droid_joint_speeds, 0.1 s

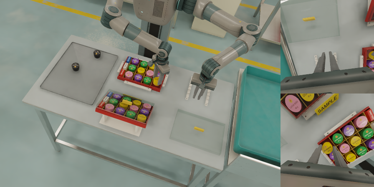R joints 99 -9 -102 79 -78 78 -50, 540 193 69, 0 0 -100, -69 -73 0, 46. L joints 107 62 -110 97 -83 84 35, 595 447 102, 0 0 -100, 2 -100 0, 17. Torso joints 637. Base. Camera 1521 318 1277, -57 -13 -81, -33 94 8

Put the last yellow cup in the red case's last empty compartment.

[-0.12, 0.00, -0.09, 0.00, -0.10, -0.10, 0.02, 0.65, 0.00, 0.00, 0.00, 0.00, 0.00, 0.00, 0.00, 0.87, 0.000, 0.000, 0.000, 0.00]
